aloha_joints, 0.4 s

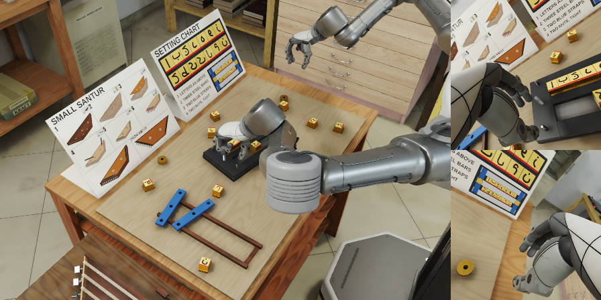R joints 82 73 -87 129 51 -77 99, 623 -257 963, 0 -1 -100, 96 -29 0, 40, tips 14 23 134, 26 79 135, 7 79 135, -11 43 71. L joints 86 75 -101 128 43 -57 90, 616 246 924, 0 -1 -100, -100 2 0, 41, tips 14 -22 134, 26 -79 136, 7 -79 135, -11 -44 71. Torso joints 661. Base. Camera 163 1063 1843, 36 -62 -70, -86 -50 0
[1.495, 1.310, -1.754, 2.242, 0.750, -0.989, 1.577, 0.39, 0.014, -0.022, 0.134, 0.026, -0.079, 0.136, 0.007, -0.079, 0.135, -0.011, -0.044, 0.071, 1.424, 1.267, -1.512, 2.246, 0.884, -1.343, 1.735, 0.39, 0.014, 0.023, 0.134, 0.026, 0.079, 0.135, 0.007, 0.079, 0.135, -0.011, 0.043, 0.071, 0.661, 0.000, 0.000, 0.000]

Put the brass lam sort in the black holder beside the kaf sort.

[1.518, 1.231, -1.729, 2.235, 0.891, -1.423, 2.101, 0.40, 0.014, -0.023, 0.134, 0.026, -0.079, 0.136, 0.007, -0.079, 0.135, -0.011, -0.044, 0.071, 1.428, 1.268, -1.510, 2.247, 0.890, -1.345, 1.733, 0.39, 0.014, 0.023, 0.134, 0.026, 0.079, 0.135, 0.007, 0.079, 0.135, -0.011, 0.043, 0.071, 0.659, 0.000, 0.000, 0.000]
